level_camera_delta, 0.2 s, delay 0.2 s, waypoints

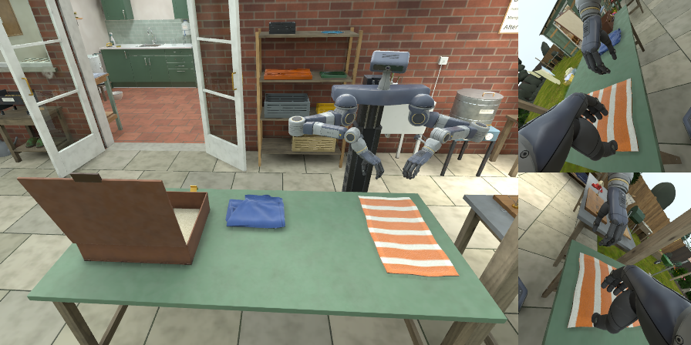R 576 792 1265, 2 99 -10, 89 -7 -46, 50, tips 15 14 124, 21 79 125, 4 80 125, -13 80 122, -28 81 109. L 781 792 1257, -4 99 -10, 92 8 38, 50, tips 15 -14 124, 21 -79 126, 4 -80 126, -13 -80 122, -28 -82 109. Base. Camera 1744, -1 52 85, 100 2 0

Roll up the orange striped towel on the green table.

R500502499500505499502t500500500i500502500m500500500r500502500l501502500 L499503499500496501502t500501500i500500500m500499500r500499500l500499500 B500501500
